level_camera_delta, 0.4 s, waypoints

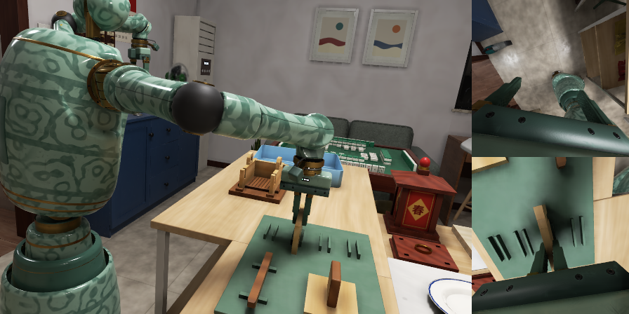R 183 328 739, 0 100 0, -96 0 28, 11. L -409 61 1472, 0 100 0, 64 0 -77, 110. Base. Camera 392, 2 25 97, 100 -9 0

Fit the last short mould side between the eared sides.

R499483502500500500489 L500500500 B500500500
